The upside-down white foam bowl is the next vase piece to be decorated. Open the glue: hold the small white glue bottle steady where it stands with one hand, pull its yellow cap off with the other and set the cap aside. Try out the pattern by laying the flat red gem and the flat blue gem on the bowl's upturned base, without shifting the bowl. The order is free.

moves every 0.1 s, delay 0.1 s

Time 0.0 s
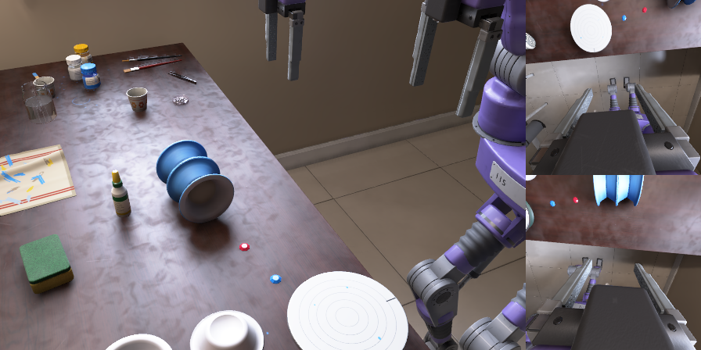C537 R510593456500600500459500591080e610527483 L558573391500600500459500591080e659522407

hold
R500497500 L500497500
R499490500e500490500 L499490500e500490500
R499481499e500479500 L499481500e500480500
R498475499e500473500 L498476499e501475500
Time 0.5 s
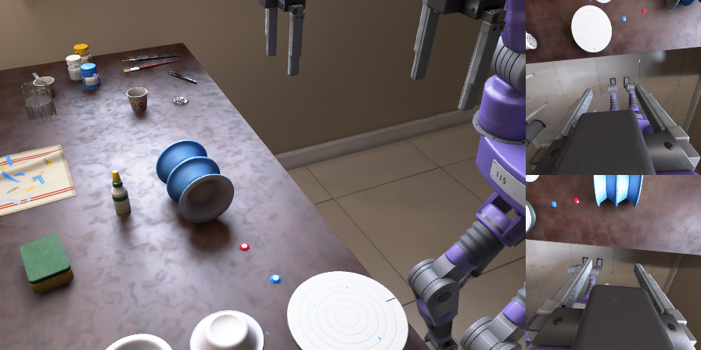C537 R510589456500600500459500591080e610525483 L558569391500600500459500591080e659521407

R498473499500500500500e500474500 L498474499500500500500e501475499
R499475500e501473500 L500474500e502475499
R500478500e501473500 L501478500e503475499
R500483500e501473500 L500483500e503475499
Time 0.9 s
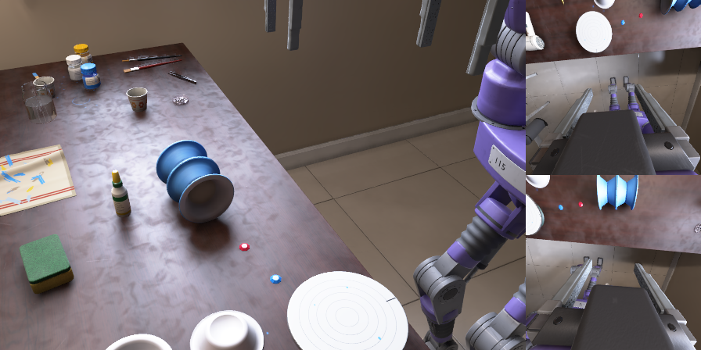C537 R509578456500600500459500591080e610514483 L558558391500600500459500591080e659510406

R501491500e502473500 L500490500e504475499
R502499501e502484500 L501498501e504485500
R502502501 L502502501
hold
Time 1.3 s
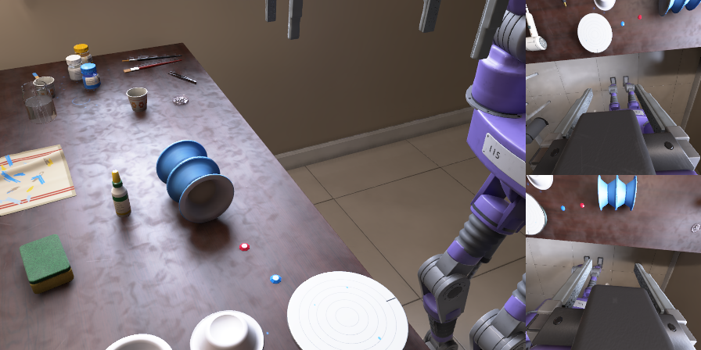C537 R509575456500600500459500591080e610503483 L557555391500600500459500591080e660500406

hold
hold
L491508498500500500460
L486518498500500500460
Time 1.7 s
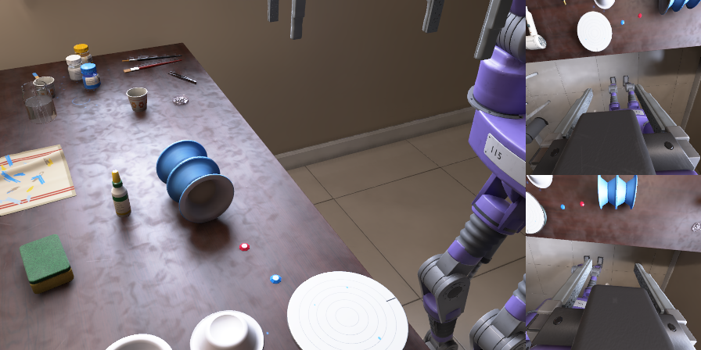C537 R510574456500600500459500591080e610504483 L558555391500600500459500591080e661500406

L482527498500500500460
L477534498500500500460
L472540497500500500460
L469543496500500500460
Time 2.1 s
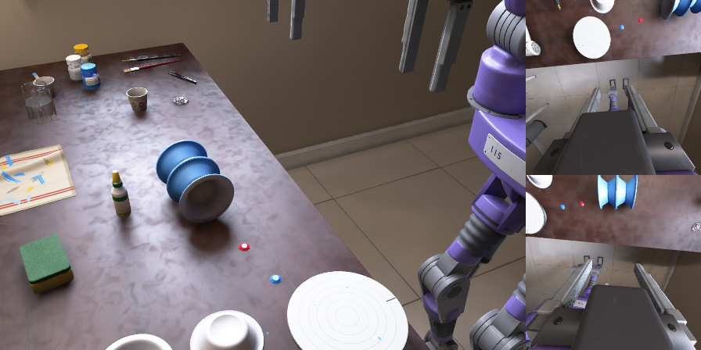C537 R510574456500600500459500591080e610504483 L549568390500600500459500591041e654502405

L469543496500500500466
L471543497
L471543497
L470542496
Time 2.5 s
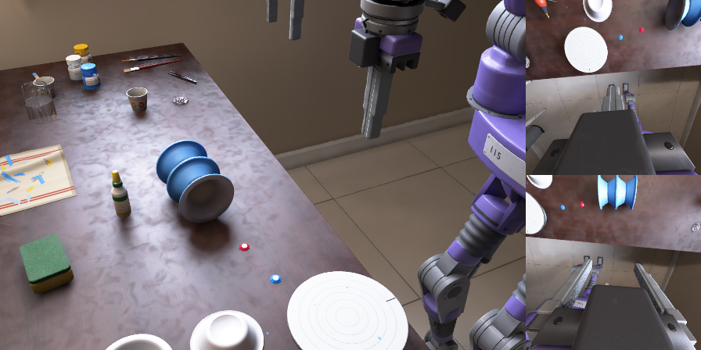C537 R510574456500600500459500591080e610504483 L534590389500600500459500591000e635508403

R500500500 L470543496
L470543497
L470543497
L470543497
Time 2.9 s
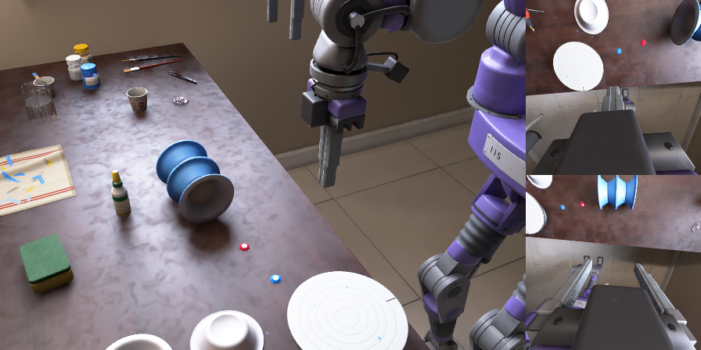C537 R510575456500600500459500591080e610504483 L522607387500600500459500591000e623515401

L470543497
L471543496
L473543497
L476544497
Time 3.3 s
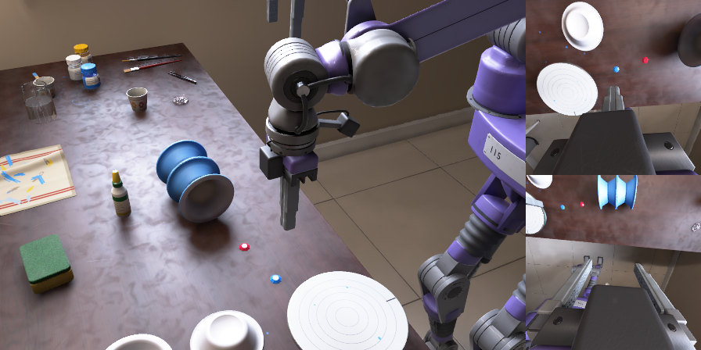C537 R510575456500600500459500591080e610504483 L509627385500600500459500591000e608528399

L483543498
L490540499
L496533500
L499524500
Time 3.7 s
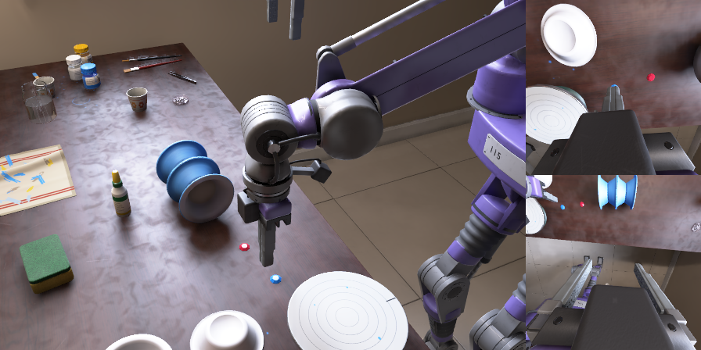C537 R510575456500600500459500591080e610504483 L503645385500600500459500591000e597543398

L500514500
L500507500
hold
hold
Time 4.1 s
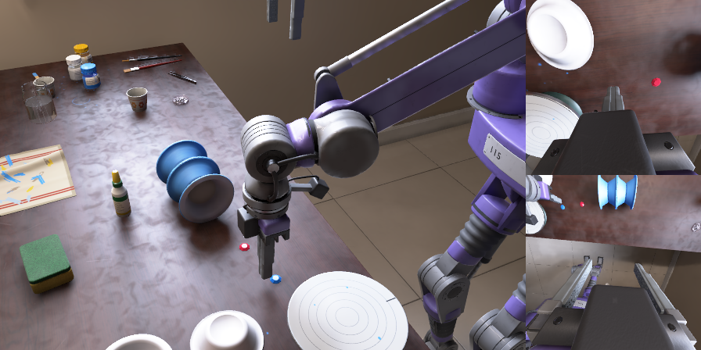C537 R510574456500600500459500591080e610504483 L503651385500600500459500591000e595546398

hold
L500500499500498500500
L500502498500495500500
L500503498500491500500
L500504497500488500500
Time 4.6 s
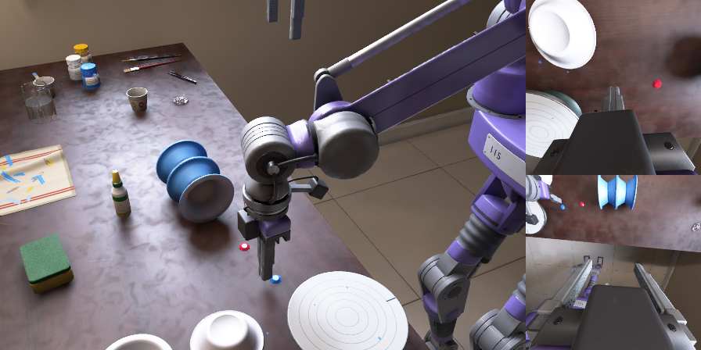C537 R510574456500600500459500591080e610504483 L503652384500600500454500589000e595547397

L500505497500487500500
L499505497500488500500
L499503498500491500500
L500503499500495500500
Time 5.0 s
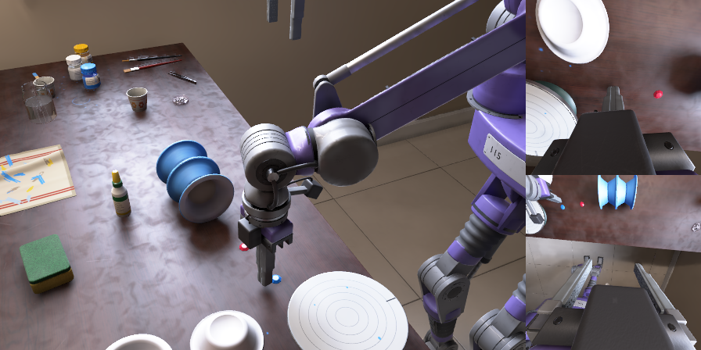C537 R510574456500600500459500591080e610504483 L503654383500600500439500579000e595548397

L500504499500498500500
L500504499
L500504500
L500503500
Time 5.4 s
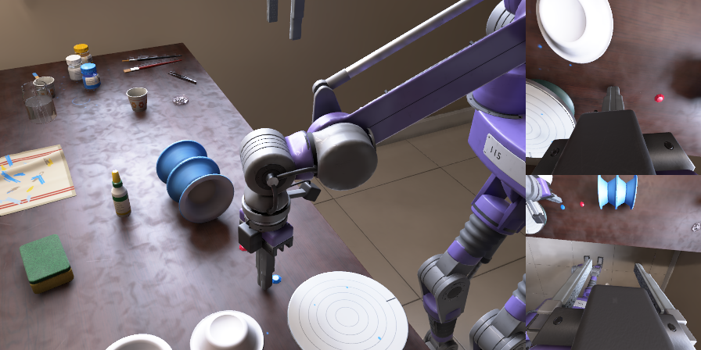C537 R510574456500600500459500591080e610504483 L503655383500600500436500577000e594549397

L500502500
hold
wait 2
L500501500
L500503500
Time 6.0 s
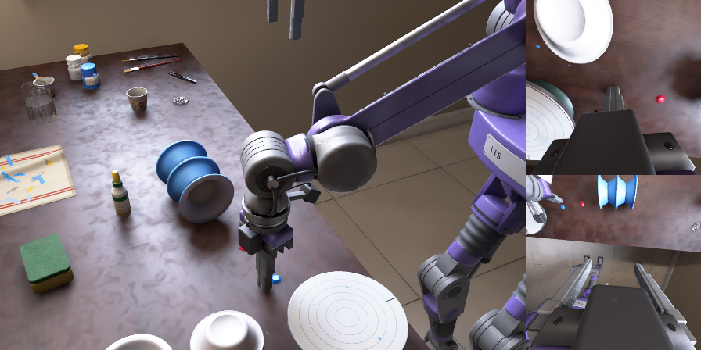C537 R510574456500600500459500591080e610504483 L503656383500600500436500577000e594550397

hold
L500502500
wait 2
L500500501
L501498502
L501498502
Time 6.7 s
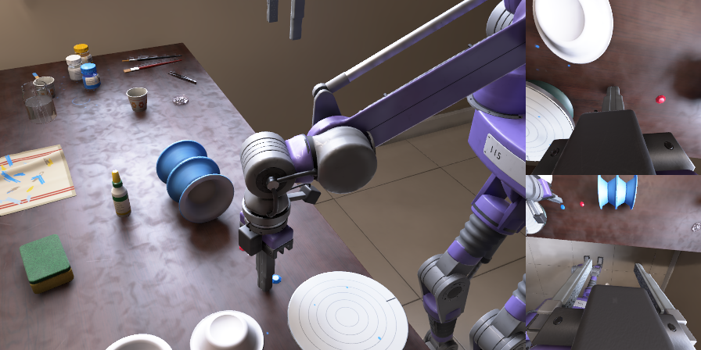C537 R510575456500600500459500591080e610504483 L503656383500600500436500577000e594550397

L502499502500501500500
L502499502
L502500502500502500500
L503500502500503500500
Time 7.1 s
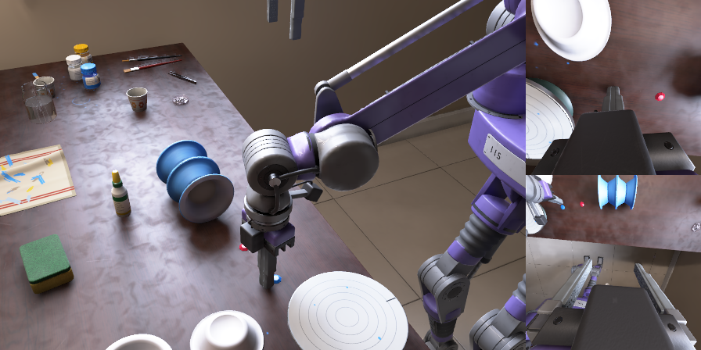C537 R510574456500600500459500591080e610504483 L503656384500600500437500578000e594549397

L503500503500503500500
L504500504500503500500
L504501504500504500500
L504501504500505500500
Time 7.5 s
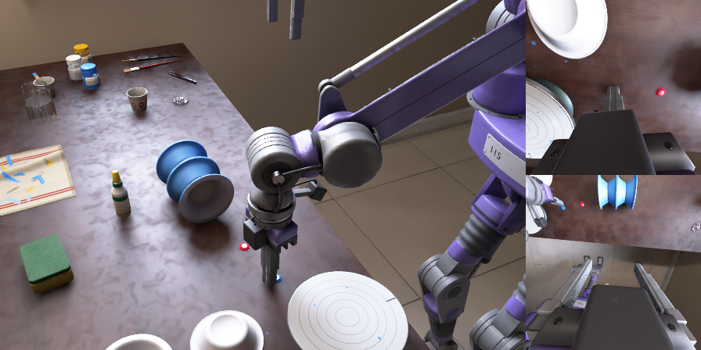C537 R510574456500600500459500591080e610504483 L505656385500600500441500581000e595547397

L504500504500505500500
L504500504500505500500
L504501503500506499500
L504501503500506499500
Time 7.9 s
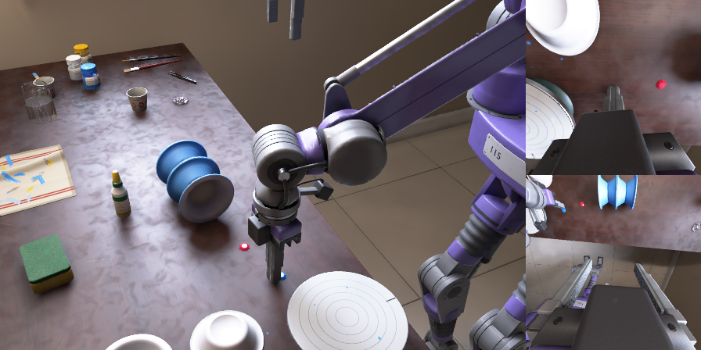C537 R510574456500600500459500591080e610504483 L507655387500600500448500585000e596545398

L504501503500506500500
L505501504500505500500
L506500504500504500500
L506500503500504500500
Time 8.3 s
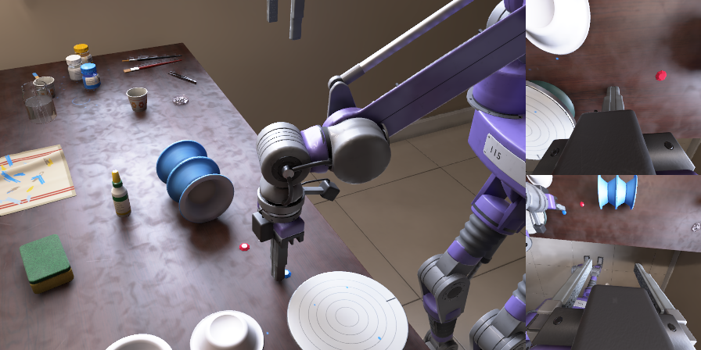C537 R510574456500600500459500591080e610504483 L508656388500600500455500589000e596544399

L505501503500504500500
L505501503
L507500503
L508500503
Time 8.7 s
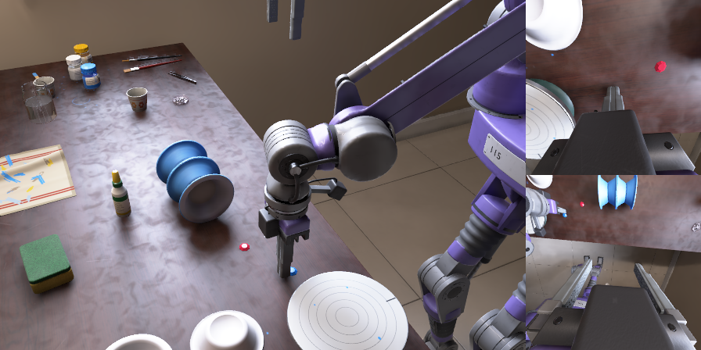C537 R510574456500600500459500591080e610504483 L511656390500600500459500591000e598542399

L507501503
L507501503
L507501503
L507500503
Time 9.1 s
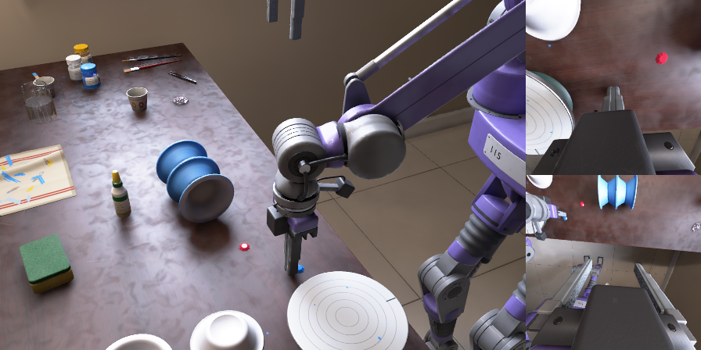C537 R510575456500600500459500591080e610504483 L514656391500600500459500591000e599540400

L507500504
L507500504
L508501503
L508501503
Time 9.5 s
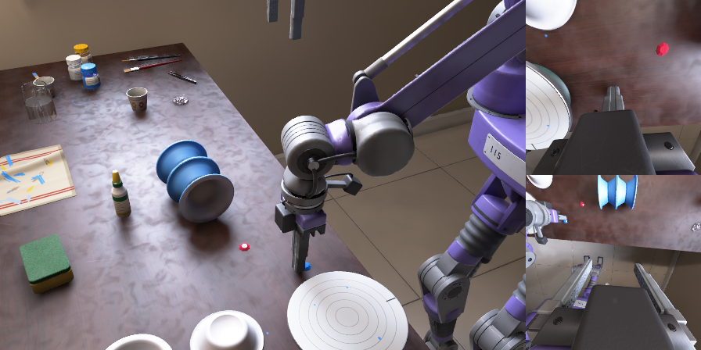C537 R510574456500600500459500591080e610504483 L517656392500600500459500591000e600537400

L507500503
L507500503
L507501503
L507501503
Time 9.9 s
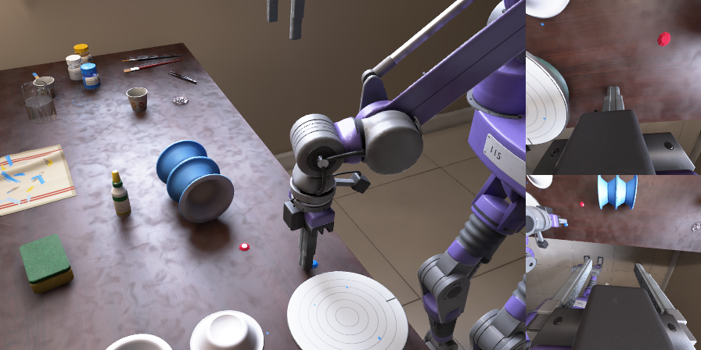C537 R510574456500600500459500591080e610504483 L521656394500600500459500591000e602535401

L508500503
L508500503
L507501503
L507501503
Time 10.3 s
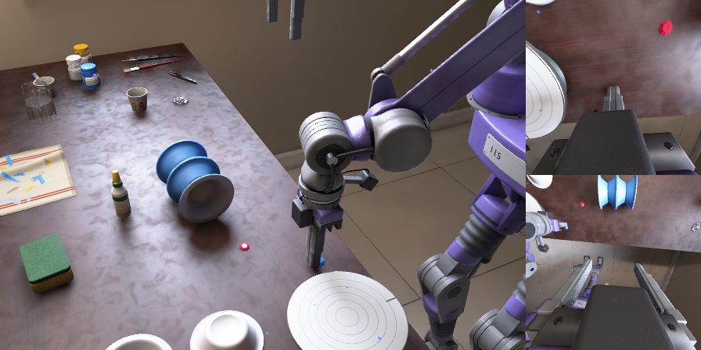C537 R510574456500600500459500591080e610504483 L524656395500600500459500591000e603533402

L507500503
L507500503
L508501504
L508501504
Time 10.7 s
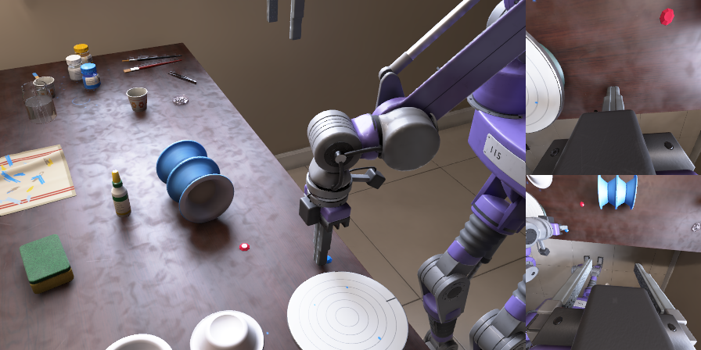C537 R510574456500600500459500591080e610504483 L527656397500600500459500591000e604532402

L507500503
L507501503
L507501503
L507501503
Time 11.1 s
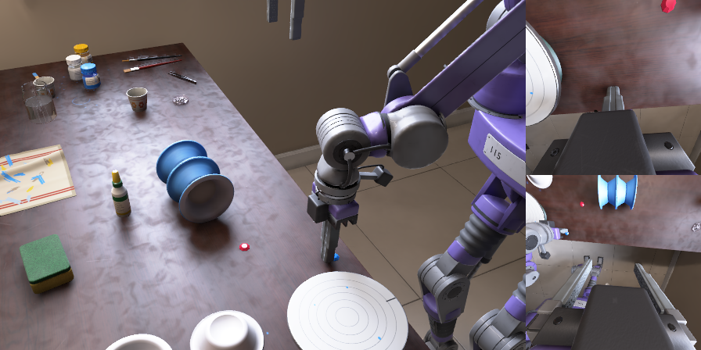C537 R510574456500600500459500591080e610504483 L530656398500600500459500591000e606530403

L507500503
L507500503
L507500503
L505501503
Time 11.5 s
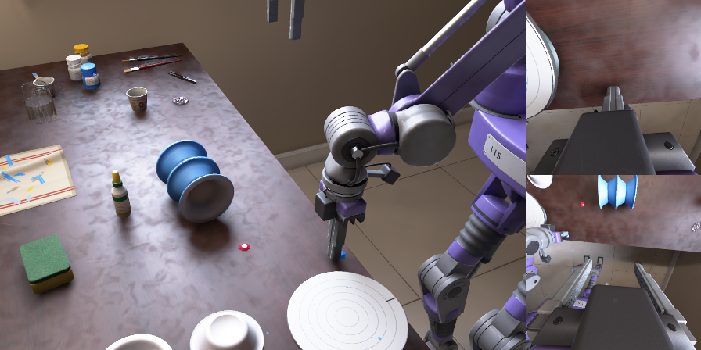C537 R510574456500600500459500591080e610504483 L534656399500600500459500591000e607528403

L504501502
L503501501
hold
L501501500
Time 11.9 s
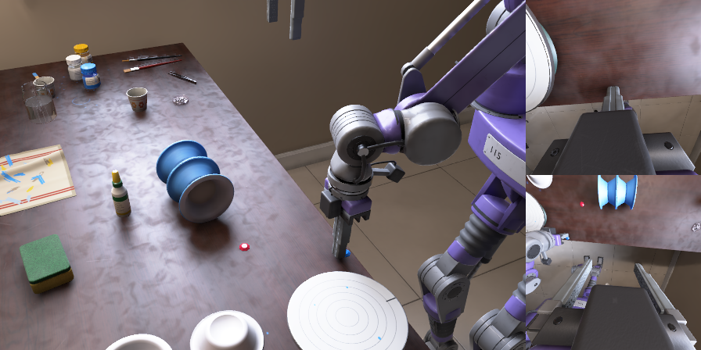C537 R510574456500600500459500591080e610504483 L536656400500600500459500591000e608527404

hold
hold
hold
hold
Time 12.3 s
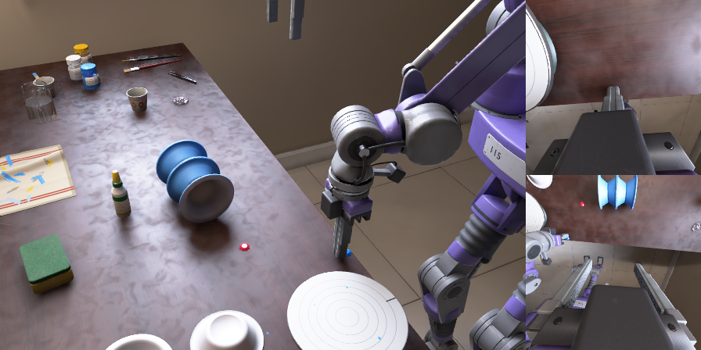C537 R510574456500600500459500591080e610504483 L536656401500600500459500591000e608527404

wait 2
L501500501
L502500501
L503500501
L504500501
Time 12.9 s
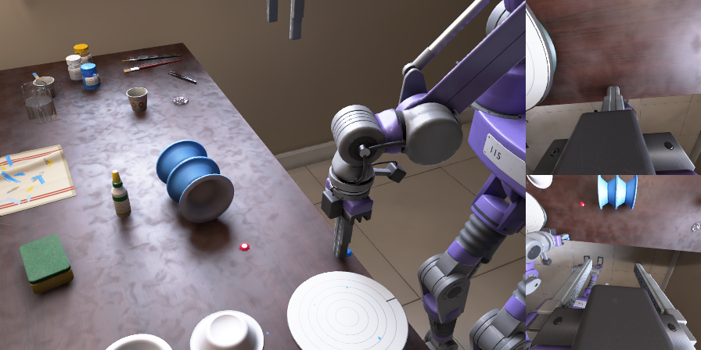C537 R510574456500600500459500591080e610504483 L536656401500600500459500591000e608527404

L504500502
L503501502
hold
hold
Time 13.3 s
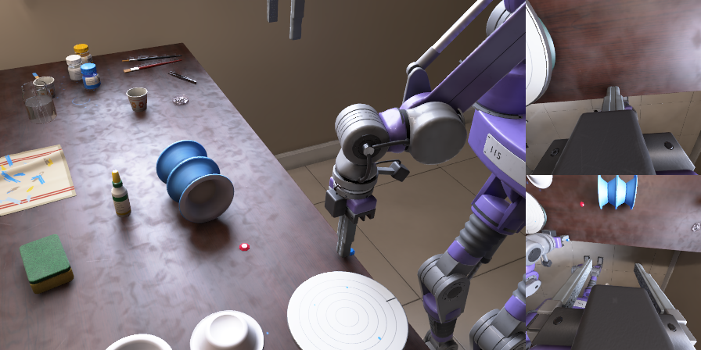C537 R510574456500600500459500591080e610504483 L538656401500600500459500591000e609527404

L500500500
hold
hold
L499499499
L498498499500500500536
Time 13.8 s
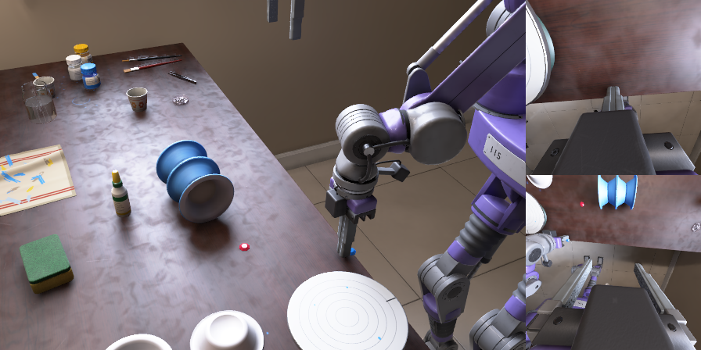C537 R510574456500600500459500591080e610504483 L538656401500600500459500591000e609527404

L499496500
L502495501
L508496503
L513499506
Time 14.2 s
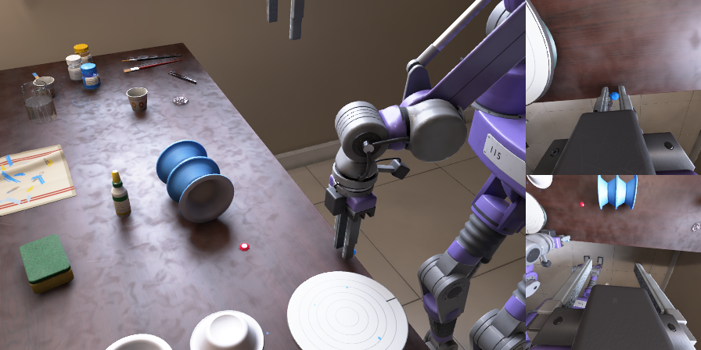C537 R510574456500600500459500591080e610504483 L538654401500600500459500591025e609526404

L515501507
L514504507500500500494
L508506504
L502507501
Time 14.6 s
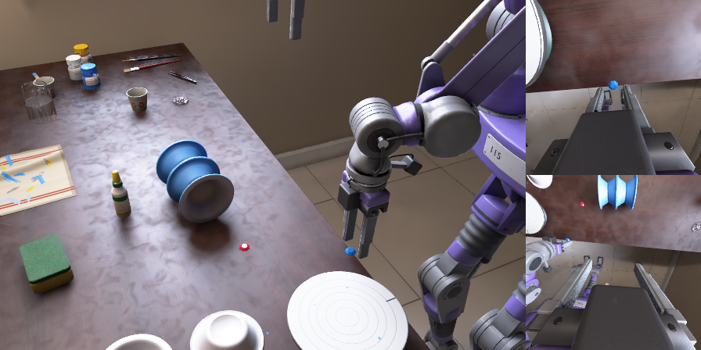C537 R510574456500600500459500591080e610504483 L544655404500600500459500591036e611524405

L499506499
L498503499
hold
hold
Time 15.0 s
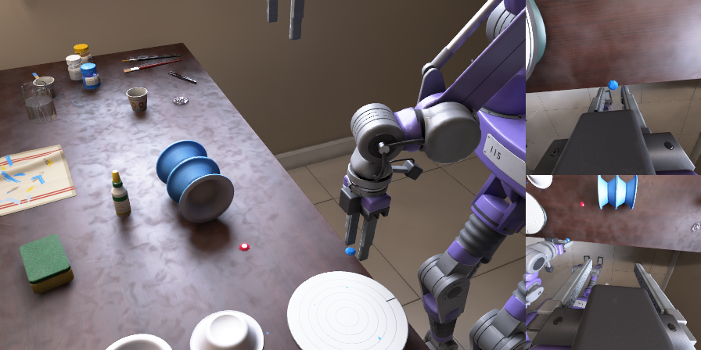C537 R510574456500600500459500591080e610504483 L544657404500600500459500591030e610525405

L500499500500500500494
hold
hold
hold
hold
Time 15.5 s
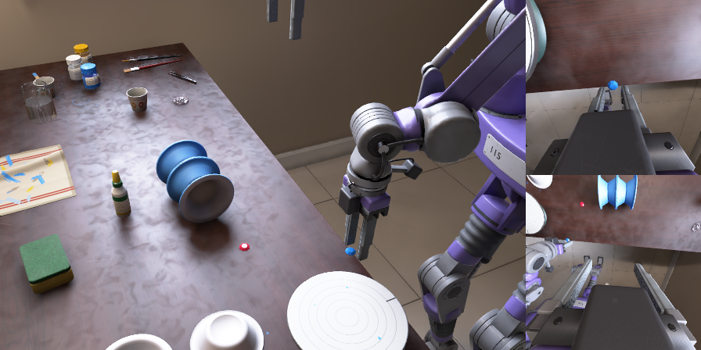C537 R510574456500600500459500591080e610504483 L544657404500600500459500591030e610525405

hold
L500500500500500500492
hold
hold
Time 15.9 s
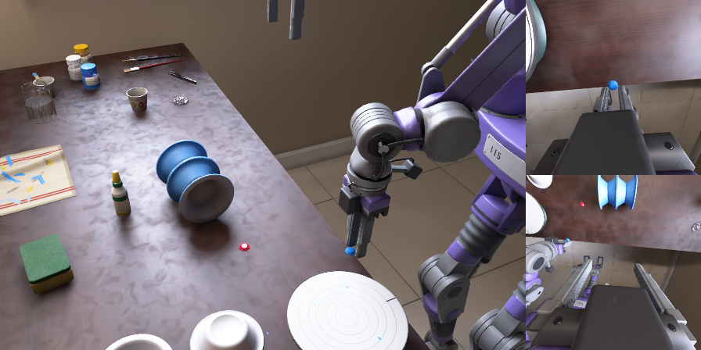C537 R510574456500600500459500591080e610504483 L544657404500600500459500591018e610525405

hold
L500496500
L500491499
L495482496500501500500
L489473491
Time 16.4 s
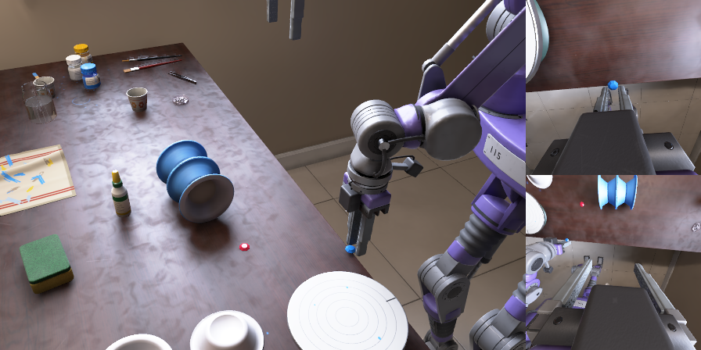C537 R510574456500600500459500591080e610504483 L544655404500600500459500591018e612524405

L482466485
L475465479500501501500
L467475472500502501500
L461488467500503501500
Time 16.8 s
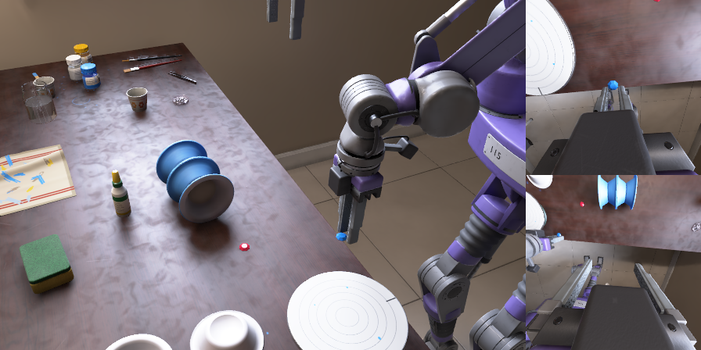C537 R510574456500600500459500591080e610504483 L536641398500600500460500592018e616520403

L458496464500504501500
L458499464500503501500
L458501464499503501500
L458501464499503501500
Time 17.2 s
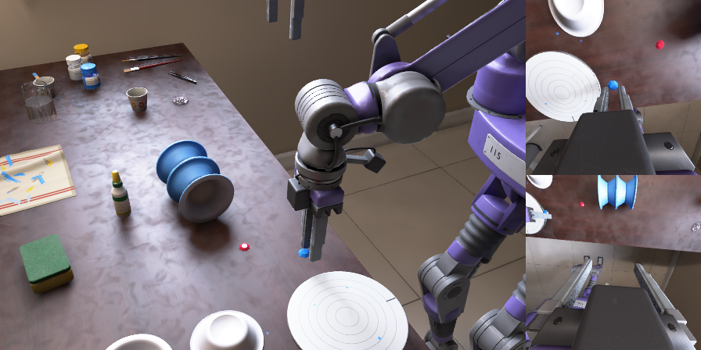C537 R510574456500600500459500591080e610504483 L518637382499600500465499594018e608528397

L458500464499503502500
L458500465499503502500
L460501467499503502500
L464504471
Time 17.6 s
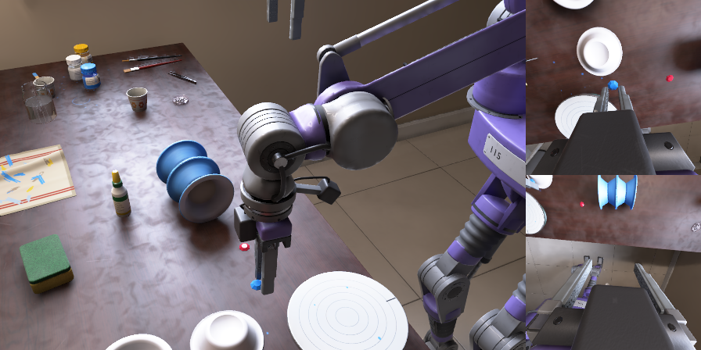C537 R510574456500600500459500591080e610504483 L500637366498600499470500595018e597545391

L476510480500501501500
L488516490500501501500
L495513497
L498507500
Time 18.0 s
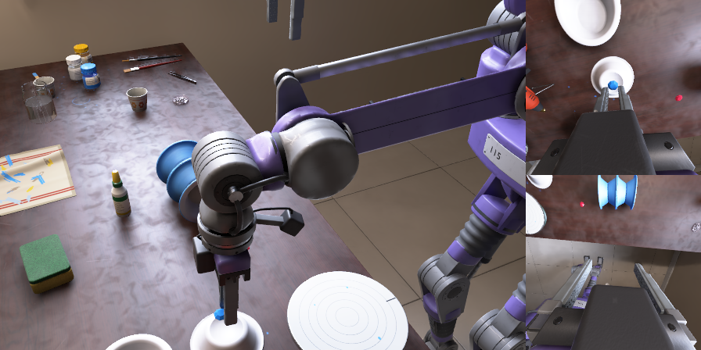C537 R510575456500600500459500591080e610504483 L489641357497600500472500596018e590567386

hold
L500501500
hold
hold
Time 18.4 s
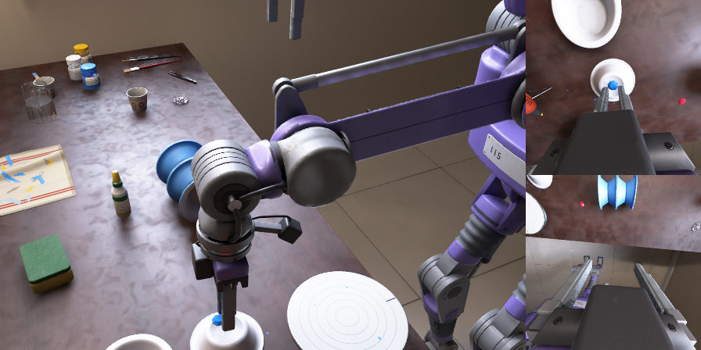C537 R510574456500600500459500591080e610504483 L489643357497600499472500596018e590568386

L500506500
L500512500
L500512499
L500507499500500500507
